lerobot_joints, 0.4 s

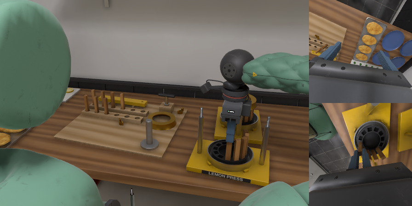R joints 131 68 -124 127 -76 84 -23, 587 -346 126, 0 0 -100, 98 -21 0, 11. L joints 117 61 -92 105 108 -107 47, 697 376 317, 0 0 -100, 0 100 0, 110. Torso joints 550. Camera -158 -247 582, 89 14 -43, 15 -99 -2
{"right_j1.pos": 130.7, "right_j2.pos": 67.7, "right_j3.pos": -124.3, "right_j4.pos": 127.5, "right_j5.pos": -76.3, "right_j6.pos": 84.3, "right_j7.pos": -23.1, "right_grip.pos": 10, "left_j1.pos": 116.8, "left_j2.pos": 60.7, "left_j3.pos": -92.0, "left_j4.pos": 104.7, "left_j5.pos": 108.4, "left_j6.pos": -106.9, "left_j7.pos": 46.5, "left_grip.pos": 100, "t1.pos": 549.7}

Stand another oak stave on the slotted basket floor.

{"right_j1.pos": 127.0, "right_j2.pos": 68.4, "right_j3.pos": -121.2, "right_j4.pos": 127.7, "right_j5.pos": -77.9, "right_j6.pos": 84.9, "right_j7.pos": -22.5, "right_grip.pos": 0, "left_j1.pos": 116.8, "left_j2.pos": 60.7, "left_j3.pos": -92.0, "left_j4.pos": 104.7, "left_j5.pos": 108.4, "left_j6.pos": -106.9, "left_j7.pos": 46.5, "left_grip.pos": 100, "t1.pos": 550.3}
